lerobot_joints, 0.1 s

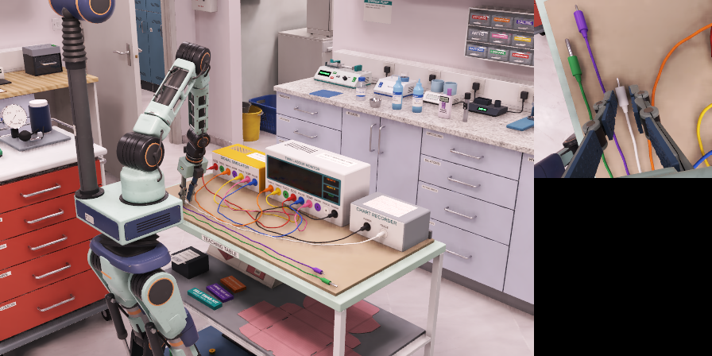R joints -13 45 17 118 34 11 -95, 398 293 42, 1 35 -94, 100 -5 -1, 22. Torso joints 431. Base. Camera -983 -1633 1036, 64 68 -36, 73 -69 0
{"j1.pos": -13.4, "j2.pos": 44.7, "j3.pos": 17.2, "j4.pos": 118.2, "j5.pos": 33.6, "j6.pos": 11.2, "j7.pos": -94.8, "grip.pos": 16, "t1.pos": 431.0, "forward.pos": 0.0, "left.pos": 0.0, "turn_left.pos": 0.0}

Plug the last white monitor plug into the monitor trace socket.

{"j1.pos": -13.0, "j2.pos": 45.7, "j3.pos": 17.6, "j4.pos": 118.1, "j5.pos": 33.5, "j6.pos": 10.3, "j7.pos": -95.1, "grip.pos": 16, "t1.pos": 431.0, "forward.pos": 0.0, "left.pos": 0.0, "turn_left.pos": 0.0}
